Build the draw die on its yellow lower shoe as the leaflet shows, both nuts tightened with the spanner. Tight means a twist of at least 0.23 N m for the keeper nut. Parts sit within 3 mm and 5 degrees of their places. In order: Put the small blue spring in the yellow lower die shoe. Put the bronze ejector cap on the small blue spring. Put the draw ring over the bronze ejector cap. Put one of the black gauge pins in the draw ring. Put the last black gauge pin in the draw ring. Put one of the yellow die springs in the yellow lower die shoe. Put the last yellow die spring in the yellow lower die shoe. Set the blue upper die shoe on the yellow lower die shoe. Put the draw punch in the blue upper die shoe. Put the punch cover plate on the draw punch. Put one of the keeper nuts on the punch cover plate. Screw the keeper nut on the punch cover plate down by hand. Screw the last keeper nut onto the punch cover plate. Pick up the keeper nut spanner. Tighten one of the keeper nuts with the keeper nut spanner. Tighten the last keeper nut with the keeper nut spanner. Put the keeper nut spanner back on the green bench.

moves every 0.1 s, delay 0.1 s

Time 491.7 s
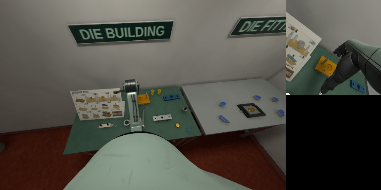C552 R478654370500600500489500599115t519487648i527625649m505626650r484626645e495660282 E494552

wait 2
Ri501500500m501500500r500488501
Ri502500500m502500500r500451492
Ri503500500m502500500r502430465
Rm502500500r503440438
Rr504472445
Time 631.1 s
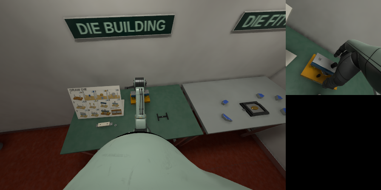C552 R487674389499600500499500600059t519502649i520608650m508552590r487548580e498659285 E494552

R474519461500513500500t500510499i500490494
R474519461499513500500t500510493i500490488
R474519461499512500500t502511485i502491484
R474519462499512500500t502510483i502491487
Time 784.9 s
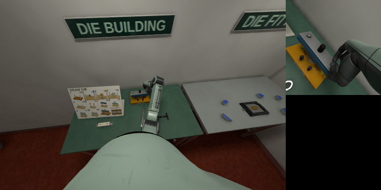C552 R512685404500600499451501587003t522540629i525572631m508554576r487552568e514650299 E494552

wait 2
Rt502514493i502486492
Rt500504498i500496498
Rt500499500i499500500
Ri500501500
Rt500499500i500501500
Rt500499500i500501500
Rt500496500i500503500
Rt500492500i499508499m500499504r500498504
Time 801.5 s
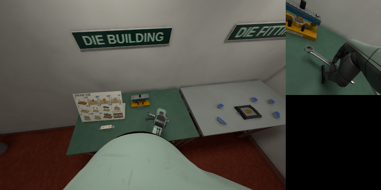C552 R541713348502599511528489595003t523539629i524570632m508553578r487551569e497668235 E494552

R518506500500482499500
R518508500500482500500
R518512500500483500500i501495497
R516518499500485500500
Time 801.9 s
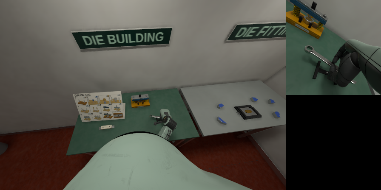C552 R549717348500599512500488599003t523539629i524570632m508553578r487551569e502668243 E494552

R513522499499487500500
R508520500499492500500
R503517500500497500500
R500514500
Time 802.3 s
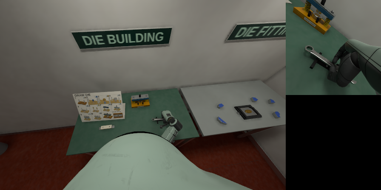C552 R552726348498599511487489599003t523539629i524570632m508553578r487551569e506668248 E494552

R499510499
R500505499
hold
hold
R500500500500500500500
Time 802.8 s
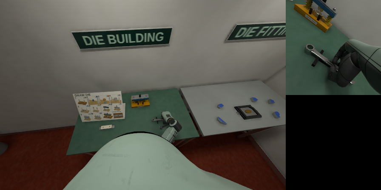C552 R553728348498599511487488599003t523539629i524570631m508553578r487551569e506668248 E494552

hold
hold
R500500500
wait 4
Rt499503499i500497499
Rt500501500i500499500
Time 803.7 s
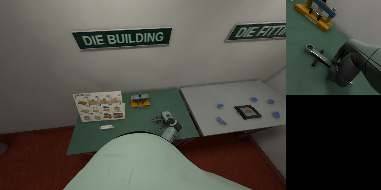C552 R553728348498599512487488599003t523539629i524570631m508553578r487551569e506668248 E494552

Rt500499500i500501500
hold
Rt500498500i500502500
Rt500498500
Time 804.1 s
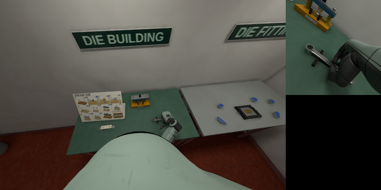C552 R553728348498599512487488599005t523538629i524571631m508553578r487551569e506668248 E494552

Rt500496500i499504500
Rt500493501i499508499m500499505r500499505
Rt500495500m500500507r500499506
Rt500499500m500500507r500498508
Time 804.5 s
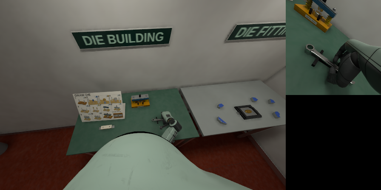C552 R553728348498599512487488599014t523532629i523578631m508553582r487550573e506668248 E494552

R500498500m500500506r500499506
R500492500m500499504
R498486499499500500500t500498500i500502500m500500503r500500502
R492480499497500499500t500497500i500504500
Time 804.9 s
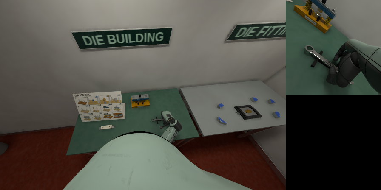C552 R552725348498599511487489599014t523532629i523580631m508552589r487548579e506668248 E494552

R486478499496500499500r500500501
R487486499496500500500
R490495499497500500500
hold
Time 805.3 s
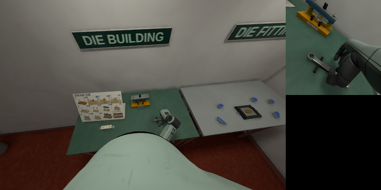C552 R548719347499600506488494599019t523530629i523583631m508553589r487548580e505668247 E494552

R499500500
R500500500
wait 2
Rt500496505i499505507m500500506
Rt500484516i501519517m499505527
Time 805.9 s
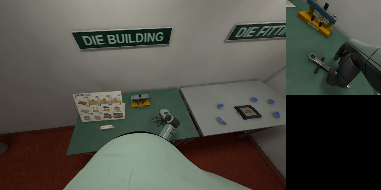C552 R547719347499600505488495599020t523529630i523585632m508553591r487548580e504668246 E494552

Rt502469519i502533518m498532551
Rt499468513i504534509m499559552
Rt498475503i506517502m501565530
Rt496488499i506505500m503537508
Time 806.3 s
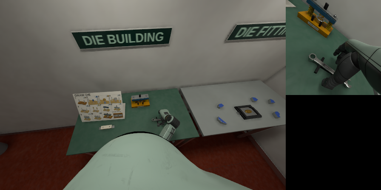C552 R547719347499600505487495599101t522494649i526623649m506606650r487548580e504668246 E494552

Rt498493499i504503500m502519500
hold
Rt500498500
hold
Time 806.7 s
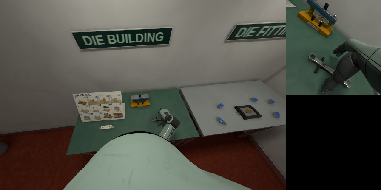C552 R547719347499600505487495599115t520487648i530624650m508625650r487548580e504668246 E494552

Rt500502501i500498501m500498500
R500501500499501500500t500506501i500495500m500494499
R499503500499503500500t500509501i501492500m500491500
R500504500500503500500t499510500i501491499m500490500
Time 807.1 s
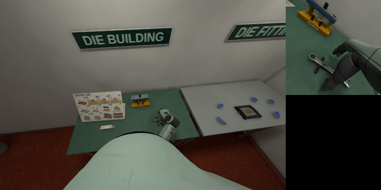C552 R547719347499600504490496599106t520493649i530618650m508619650r487548580e504668246 E494552

R500505499500503500500t499510500i500491500m500489500
R500508499t499510500i500490500m500489500
R499511500t500510500i500490500m500489500
R500512500t500511500i500489500m500489500
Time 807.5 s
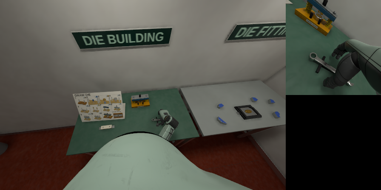C552 R547722347499600504492496600084t519504649i531607650m508607650r487548580e503668246 E494552

R500510500t500511500i500489500m500489500
R500506500t500511500i500489500m500489500
Rt500510500i500489500m500489500
Rt500509500i500489500m500489500
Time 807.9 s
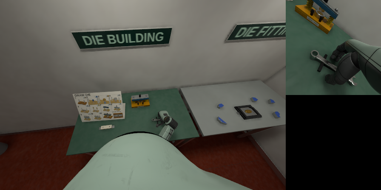C552 R547726347500600504492496600056t519517649i531593650m508593650r487548580e503668246 E494552

Rt500509500i500495500m500495500
Rt500498500i500499500m500499500
Rt501503499i500497499m500497499r500500499
Rt500501500i500498500m500498500r500499500
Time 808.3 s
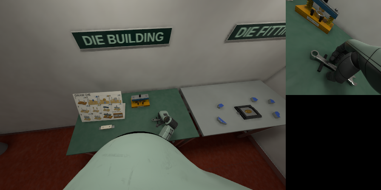C552 R547726347500600504492496600043t519524649i531586650m508586650r487548580e503668246 E494552

Rt500505500m500498500r500500501
Rt500501500r500500501
Rt501508499i499496499m500495499r500501498
Rt500501500i500499500m500499500r500500499
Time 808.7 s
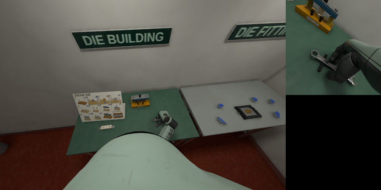C552 R547726347500600504492496600036t520528648i531583650m508583649r487548580e503668246 E494552

Rt500502500i500498500m500499500
Rt499498501i501502501r500500501
Rt500502500i500498500m500497500
Rt500504500i500495500m500496500
Rt500505500i500494500m500496500
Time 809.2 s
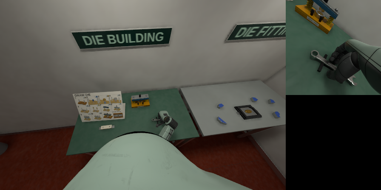C552 R547726347500600504492496600032t520530649i531581650m508580649r487549580e503668246 E494552

Rt500504500i500495500m500496500
Rt500504500i500495500m500496500
Rt500504500i500494500m500496500
Rt500504500i500495500m500496500
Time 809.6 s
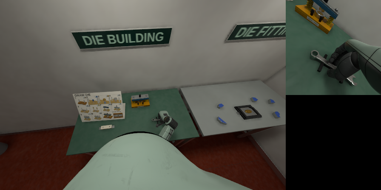C552 R547726347500600504492496600020t520535649i531574650m508575649r487549580e503668246 E494552

Rt500504500i500494500m500496500
Rt500499500i500499499m500496500
Ri500499499m500495500
Rt500507498i499496499m500498499r500500499
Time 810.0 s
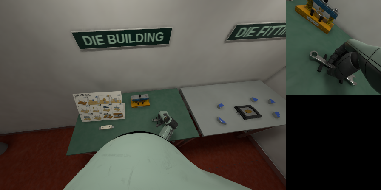C552 R547726347500600504492495600015t520536649i531571650m508571650r487549580e503668246 E494552

Rt501516496i499492498m500497498r500500496
Rt502521494i498490497m499495497
Rm499494497r500500496
Ri498490497m499492497r500500497
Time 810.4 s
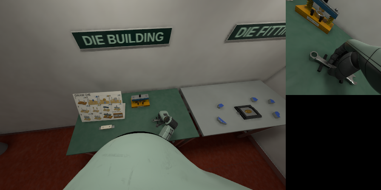C552 R547726347500600504492496600012t520539648i531570650m508571650r487549576e503668246 E494552

Rr500500497
Rr500501497
hold
Rr500501497
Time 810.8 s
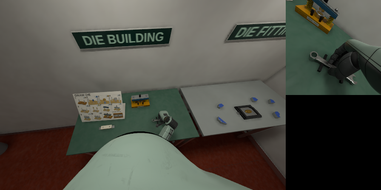C552 R547726347500600504492495600012t519539648i531569650m508571650r487549572e503668246 E494552

R500497500
R499488500500499500500r500501497
R494478499501497500500
R483472497501492500500
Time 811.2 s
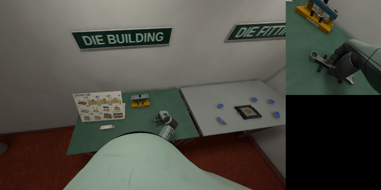C552 R546723347499600504491496600012t519539648i531569650m508571650r487550569e503668245 E494552

R472471495500487500500i498490496r500501499
R466476494499485500500
R464482494500484500500
R463487494500483501500
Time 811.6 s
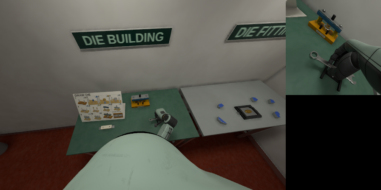C552 R536712345499600505475495597012t519539648i531569650m508571650r487551568e502668243 E494552

R463490494499483501500
R464492494500483501500
R464494494500483501500
R464497494500484501500
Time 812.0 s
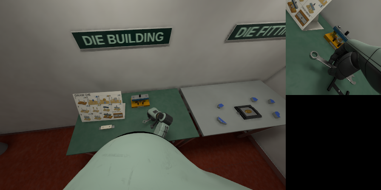C552 R520707342498600505451495587012t519539648i531569650m508571650r487552568e500668241 E494552

R467501495500485501500
R475506496500488501500
R484509497500492501500
R492506498
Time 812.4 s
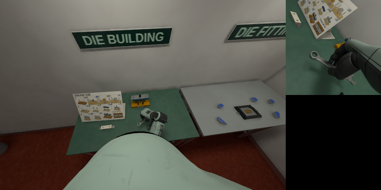C552 R506707340497600504434495575012t519539648i531569650m508571650r487552568e500668240 E494552

hold
R500499500500500500500
hold
hold
B500500497
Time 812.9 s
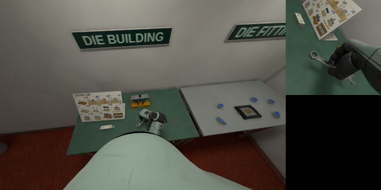C552 R504709339496600504431495573012t519539648i531569650m508571650r487552568e500668240 E494552

B500500492
R500500500 B500500487
B500500482
B500500477
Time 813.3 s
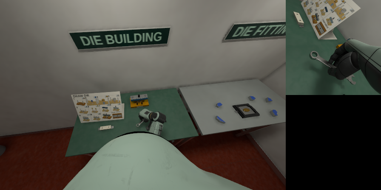C552 R504709339496600504431495573012t519539648i531569650m508571650r487552568e500668240 E494552

B500500473
B500500469
B500500465
R501499500 B500500461
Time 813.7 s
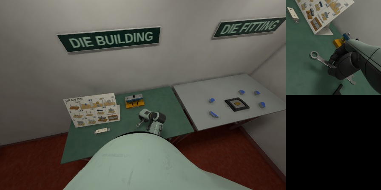C552 R504709339496600504431495573012t519539648i531569650m508571650r487552568e500668240 E494552

B500500456
B500500453
Rt503518495m500492496 B500500450
B500500446
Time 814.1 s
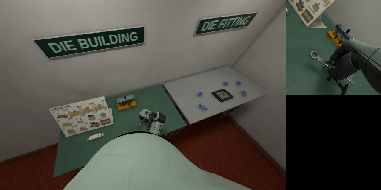C552 R504709339496600504431495573012t519539648i531569650m508571650r487552568e500668240 E494552

B500500443
B500500441
B500500438
B500500436
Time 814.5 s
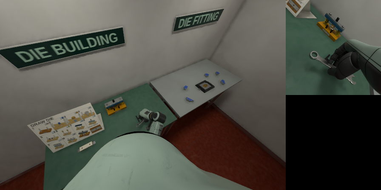C552 R504709339496600504431495573012t519539649i531569650m508571650r487552568e501668240 E494552

B500500434
B500500433
B500500432
B500500431
